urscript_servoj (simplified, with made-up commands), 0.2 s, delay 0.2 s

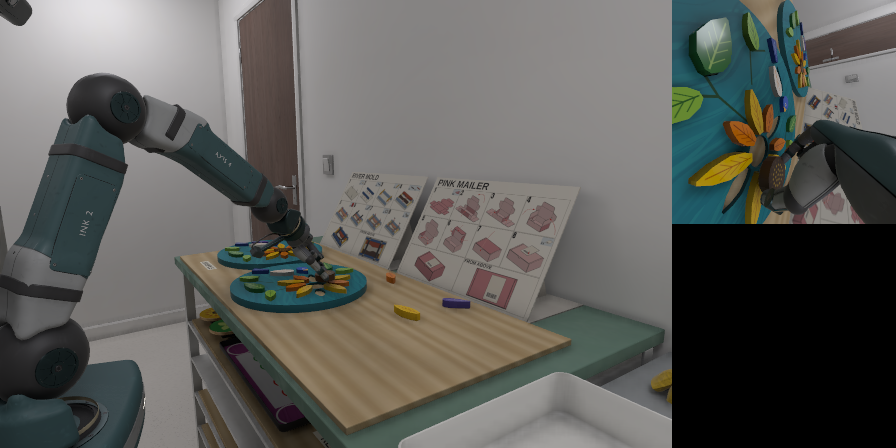R joints -41 16 109 6 -51, 518 379 69, 58 -12 -81, 18 98 -2, 28, tips 15 16 125, 15 74 125, 7 44 67. Torso joints 482. Base. Camera 313 -607 362, 23 96 -17, 97 -24 -3
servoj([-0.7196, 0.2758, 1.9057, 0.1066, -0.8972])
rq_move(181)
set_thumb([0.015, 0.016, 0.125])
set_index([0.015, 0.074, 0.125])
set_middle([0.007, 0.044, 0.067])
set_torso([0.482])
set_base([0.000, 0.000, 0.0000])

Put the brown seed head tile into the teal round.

servoj([-0.7685, 0.2870, 1.9102, 0.0950, -0.8814])
rq_move(221)
set_thumb([0.016, 0.022, 0.124])
set_index([0.016, 0.068, 0.124])
set_middle([0.007, 0.044, 0.068])
set_base([0.000, 0.000, -0.0003])
